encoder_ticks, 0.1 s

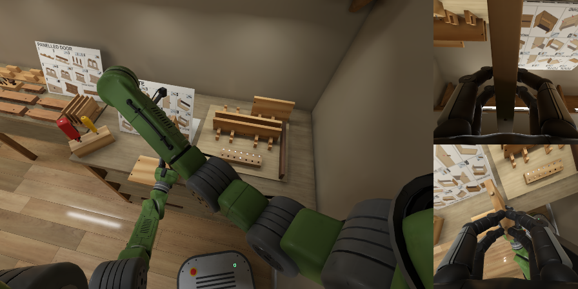R joints -42 33 34 53 47 -156 -130, 547 114 1131, 24 -20 -95, -65 -76 0, 0, tips 18 -7 146, 18 6 146, -18 10 147, -18 -10 147. L joints -1 -31 63 20 163 -49 126, 568 107 940, 94 -35 0, 35 94 0, 9, tips 19 12 146, 18 -13 146, -18 -12 146, -18 13 146. Torso joints 837. Base. Camera 102 -8 1672, 55 -8 -83, -13 -99 0
1575,2425,2431,2655,2588,271,565,0,18,-7,146,18,6,146,-18,10,147,-18,-10,147,2040,1697,2764,2277,3899,1489,3484,9,19,12,146,18,-13,146,-18,-12,146,-18,13,146,837,0,0,2048

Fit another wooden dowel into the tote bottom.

1575,2426,2427,2656,2585,274,563,21,19,-24,147,18,23,147,-18,24,147,-18,-24,147,2041,1699,2759,2276,3900,1485,3483,0,19,-20,127,17,34,107,-19,36,105,-19,-33,110,837,0,0,2048
